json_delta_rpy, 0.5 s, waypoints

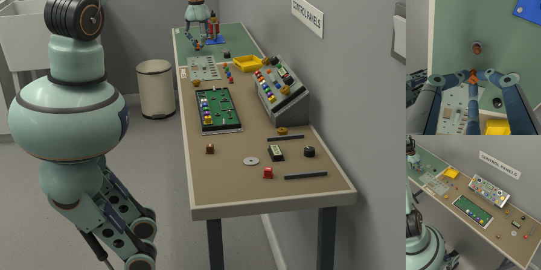R 334 483 42, 0 0 -100, 97 -23 0, 15, tips 0 -15 146, 13 7 146, -14 8 146. Base. Camera 231 -1361 542, 4 90 -43, 99 -8 -7

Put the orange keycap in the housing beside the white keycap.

{"arm": {"position": {"x": -2.4, "y": -42.6, "z": 21.1}, "rotation": {"roll": 0.0, "pitch": 0.0, "yaw": -5.2}, "grip": 0.00, "thumb": {"thumb_x": 0.0, "thumb_y": 5.3, "thumb_z": -3.1}, "index": {"index_x": -10.0, "index_y": -3.0, "index_z": -5.0}, "middle": {"middle_x": 10.2, "middle_y": -5.6, "middle_z": -4.5}}, "base": {"forward": -0.1, "left": 0.1, "turn_left": 0.0}}
